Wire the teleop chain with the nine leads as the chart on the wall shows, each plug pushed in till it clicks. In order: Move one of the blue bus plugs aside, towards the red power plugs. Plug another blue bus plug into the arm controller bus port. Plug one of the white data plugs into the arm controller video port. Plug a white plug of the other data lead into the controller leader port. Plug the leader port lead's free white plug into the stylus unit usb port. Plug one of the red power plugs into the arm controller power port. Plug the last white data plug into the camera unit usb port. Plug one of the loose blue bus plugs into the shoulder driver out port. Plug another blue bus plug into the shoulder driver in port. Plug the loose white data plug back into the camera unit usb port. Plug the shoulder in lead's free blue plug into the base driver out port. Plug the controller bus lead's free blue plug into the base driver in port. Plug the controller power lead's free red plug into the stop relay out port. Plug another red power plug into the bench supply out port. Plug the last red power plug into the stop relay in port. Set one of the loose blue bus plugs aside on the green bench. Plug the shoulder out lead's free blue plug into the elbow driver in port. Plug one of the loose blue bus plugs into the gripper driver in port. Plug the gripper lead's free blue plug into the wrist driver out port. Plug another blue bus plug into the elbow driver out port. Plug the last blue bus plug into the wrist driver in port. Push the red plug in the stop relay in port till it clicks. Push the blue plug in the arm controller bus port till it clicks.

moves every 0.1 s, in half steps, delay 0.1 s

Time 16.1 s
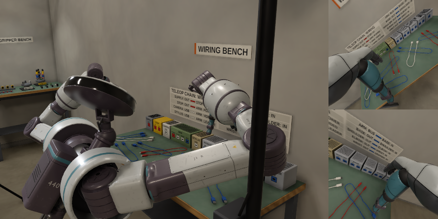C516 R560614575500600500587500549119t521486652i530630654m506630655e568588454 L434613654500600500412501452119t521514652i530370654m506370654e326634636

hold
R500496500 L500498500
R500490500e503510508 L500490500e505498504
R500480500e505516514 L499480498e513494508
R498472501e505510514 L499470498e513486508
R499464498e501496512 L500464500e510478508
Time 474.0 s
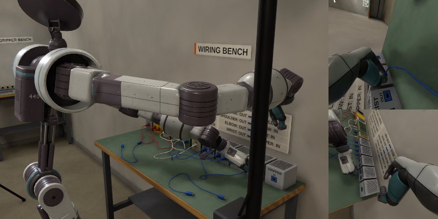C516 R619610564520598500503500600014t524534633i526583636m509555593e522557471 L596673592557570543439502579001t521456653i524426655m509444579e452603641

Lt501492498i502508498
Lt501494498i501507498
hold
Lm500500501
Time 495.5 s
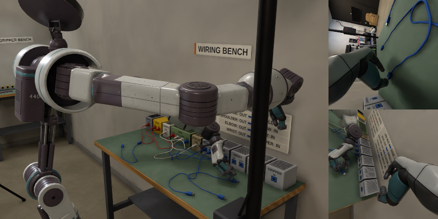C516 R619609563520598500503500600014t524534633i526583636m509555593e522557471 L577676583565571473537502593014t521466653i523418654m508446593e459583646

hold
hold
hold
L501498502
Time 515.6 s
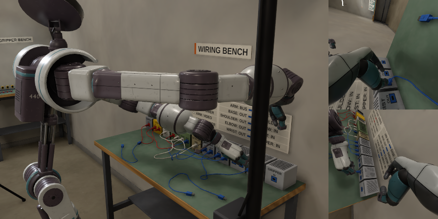C516 R619609564520598500503500600014t524534633i526583636m509555593e522547471 L589663587559572537440509579014t521466653i523417655m509446593e451598651

hold
hold
hold
Rt501497505i499505507
Rt501484515i497519516
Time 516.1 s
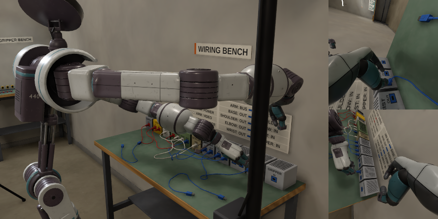C516 R619610564520598500503500600014t524534633i526583636m509555593e522546471 L589663587559572537440509579014t521466653i523417655m509446593e451598651

Rt500468519i496535517
Rt500460513i497535510
Rt498469504i499525501
Rt497484498
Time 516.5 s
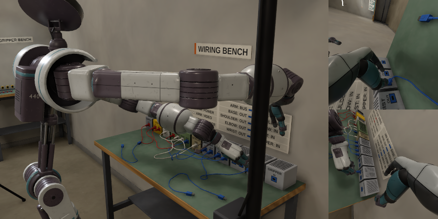C516 R619610564520598500503500600063t524503654i521618654m509555593e522546471 L589663587559572537440509579014t521466653i523417655m509446593e451598651

hold
hold
hold
Rt500499500
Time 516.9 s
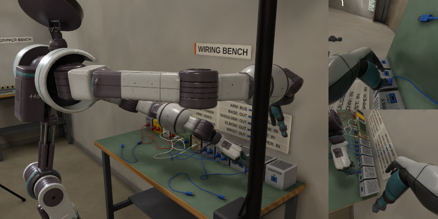C516 R619610564520598500503500600084t522487652i521629653m509555593e522546471 L589663587559572537440509579014t521466653i523417655m509446593e451598651

R496502498500502500500t500509502i500491502 L496500508
R486510497501504497500t500513502i500487502 L482496524499496503500
R477516494501506494500t500514501i500486501 L468492549499492503500
R469520494501506494500t500511500i500489500 L452486571498490504500
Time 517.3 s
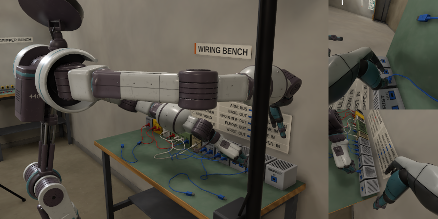C516 R618611563521598499505500600069t522497654i521618655m509555593e521546469 L587663590557573538438508578014t521466653i523417655m509446593e450599653

R465520495504506495500t500510500i500490500 L438484590498488504500
R462522494507504496500t500510500i500490500 L428480607496486505500e439496602
R460526491509500496500t500511500i500489500 L423480615496484505500e431490605
R461528488518496495500t500510500i500489500 L421476619496484505500
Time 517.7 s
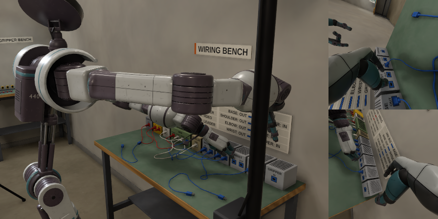C516 R611615562524597501508496600049t522510654i521604655m509555593e517547461 L573659609552575541432508572014t521466653i523417655m509446593e439600670

R462530487525496495500t499510500i500489500 L420478617497484507500
R463530484530498491500t500509500i501489500 L421480619497484507500
R459530486532502490500t500509500i501489500 L421478619497484507500e419478584
R454536485529510490500t500509500i501490500 L419478620497484507500e415472582
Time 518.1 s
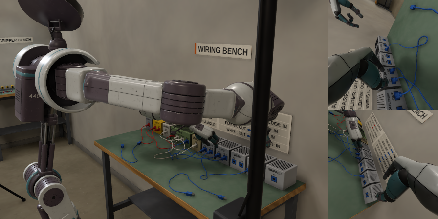C516 R603621560529594518506479598030t521522654i522591655m509555593e510551451 L557654633545577544424508564014t521466653i523417655m509446593e423598690

R451536488527518489500t500510500i501495500 L419478620496484505500e413472576
R448540487522524490500t500500499 L419478620494482506500e410474571
R453536488519524492500t501503499i501494499m500500499 L429480606496484505500e420474557
R467524494511518495500t500502500i500499500m500500501 L454484572498490504500e447480536
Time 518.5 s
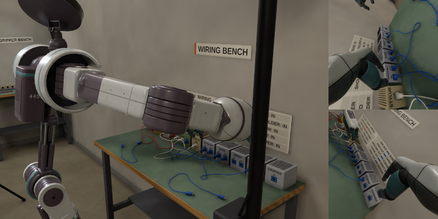C516 R594628557538588529517462591020t521529653i523584655m509555593e500553440 L539650657537580546417507555014t521466653i523417655m509446593e404593705

R482514498505512497500m500500501 L476494540499494503500
R490512500503508498500t499503500 L485500525498496504500
R493512497503506498500t500503499i500497499m500500499 L487498523499496503500
R489510498504506499500t500501500i499500500m499500500 L485494527
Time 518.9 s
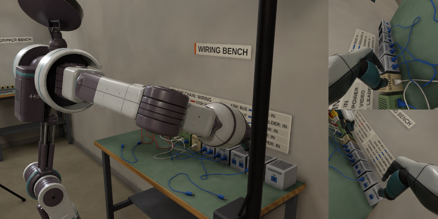C516 R590631557543585530524458587015t521532653i523582655m509555593e496553436 L534649666534581547415506552014t521466653i523417655m509446593e395591711

R486508500504506499500t500501500i500499500 L481496525499496503500
R485504503503506498500t500504499i500497499m500500498 L481496525498496501500
R487506502503506498500t501509498i501492498m501499496 L484494526498496501500
R489510498502508499500t500499501i500502501m500500501 L483498528498496501500
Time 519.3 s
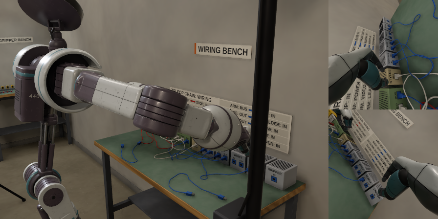C516 R588633557545584531527455585011t521536652i523579654m508555592e495553435 L530648671533582547413506550014t521466653i523417655m509446593e391589713

R483516497500512500500m500500502 L477492537498494501500
R474522498497518499500 L464492551499494503500e459480521
R464528497494522499500t500498500 L458490560499492503500e454476524
R462530494493524500500 L456488566497492502500e448476523
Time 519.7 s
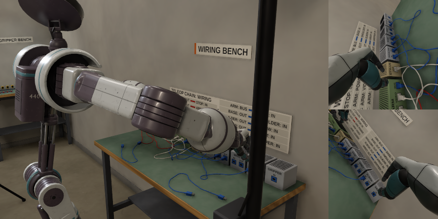C516 R584636556548584526535455582014t521534654i523582655m509554593e494553434 L524646679530583548411505546014t521466653i523417655m509446593e385587716

R455538494491528501500 L443488584495488503500e431476527
R449544496487534502500 L430482608495486503500e414466529
R441552499478536503500e528502524 L421486619495484503500e405464528
R442550500471534503500e540502538 L420486622495484503500e406464522
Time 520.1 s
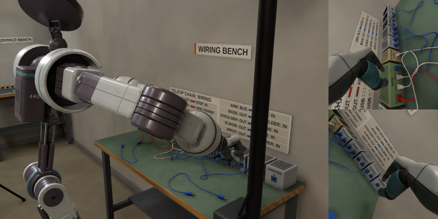C516 R575645554551586510552461576014t521533653i523582655m509554593e494554434 L511644698524584548408505538014t521466653i523417655m509446593e371582721

R448546499465530505500 L419488620496484505500e410464517
R454542500462520509500 L420488622494484506500e414464512
R471532500466512511500 L420490622493484504500e416466508
R472528502468508510500 L421488619495484503500e421466505
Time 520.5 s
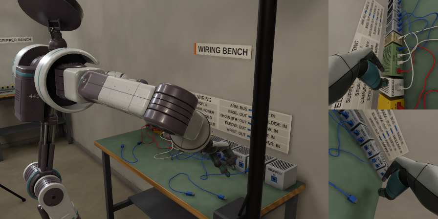C516 R565653552547586482565480573014t521533653i523582655m509554593e502554441 L494641722516587547404503528014t521466653i523417655m509446593e352575725

R471528500474506508500 L418490618495484503500e427468503
R471528500479506505500 L419488620495484503500e431470501
R474526498485506503500 L420490622495484503500e438474498
R478522500488506501500 L422488620495484503500e443476495
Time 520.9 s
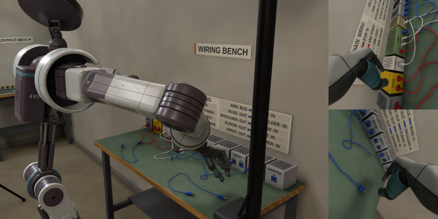C516 R559659551542584466569495572014t521533653i523582655m509554593e508555449 L477639746510589545401502517014t521466653i523417655m509446593e336568725

R483518500493506500500 L419488620494484502500e448476494
R483518500494504499500 L419490620494484502500
R489512498 L421492619495484503500
L423486615495486503500
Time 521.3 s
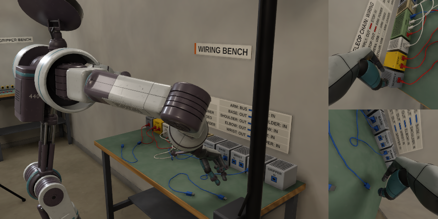C516 R555663550541582460571498570014t521533653i523582655m509554593e512556454 L460637771504591542400501506014t521466653i523417655m509446593e326563724

L434488598495488503500
R500502500 L444494581497488502500
L461496560498492501500
L473496545500494500500e496492501
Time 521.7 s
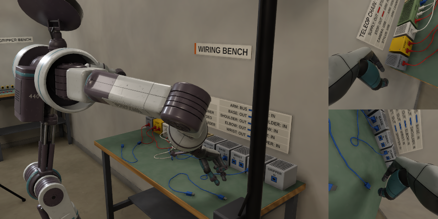C516 R555663550541582460571498570014t521533653i523582655m509554593e512556454 L446635790499592539400500497014t521466653i523417655m509446593e321562723

L485498525
L494498509500498500500
hold
hold
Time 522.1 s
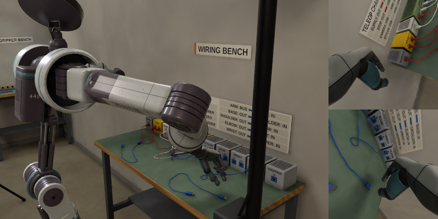C516 R555663550541582460571498570014t521533653i523582655m509554593e512557454 L444635794498592539400500495014t521466653i523417655m509446593e320561723

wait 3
L501502502
hold
L498500501
hold
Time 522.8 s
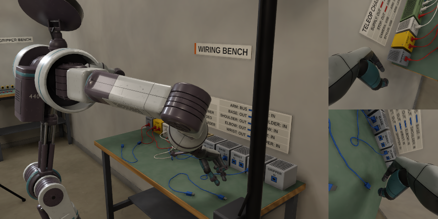C516 R555663550541582460571498570014t521533653i523582655m509554593e512557454 L444635794498592539400500495014t521466653i523417655m509446593e320561723

hold
R498520501500502500500
R497540499e506522513
R497552499
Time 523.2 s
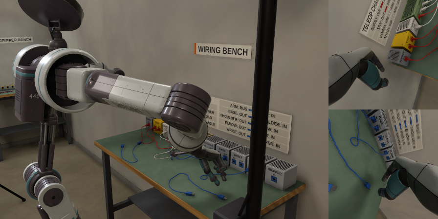C516 R555664550541582460572498570014t521533653i523582655m509554593e512557455 L443635794498592539400500495014t521466653i523417655m509446593e320561723

R499550498
R497544499
R499534498
R500516500
